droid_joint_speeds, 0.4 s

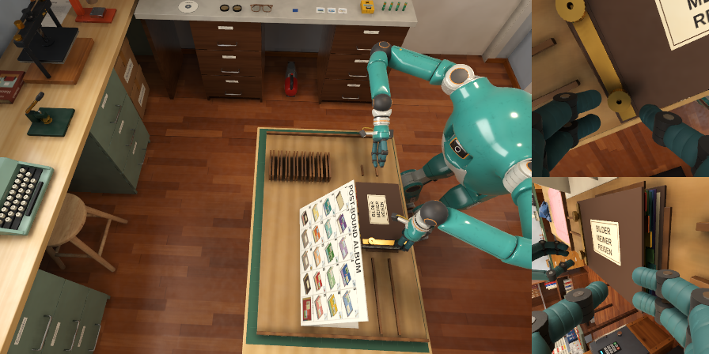R joints 91 72 -57 125 -87 33 -5, 476 3 913, 20 84 -51, -14 -49 -86, 20, tips 0 -19 145, 12 18 147, -12 18 146. L joints 127 87 -88 104 -74 88 -89, 509 302 906, 0 -1 -100, -67 -74 1, 32, tips 0 25 146, 12 -24 146, -12 -24 146. Torso joints 347. Base. Camera 1051 547 2002, -10 -47 -88, -98 21 0

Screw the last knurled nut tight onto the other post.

[0.00, 0.00, 0.00, 0.00, 0.00, 0.00, 0.00, 0.84, 0.000, 0.000, 0.000, 0.000, 0.000, 0.000, 0.000, 0.000, 0.000, 0.23, 0.04, 0.02, -0.05, 0.13, 0.23, -0.02, 0.53, 0.000, 0.036, 0.001, 0.000, -0.036, 0.000, 0.000, -0.034, 0.000, 0.001, 0.000, 0.000, 0.000]
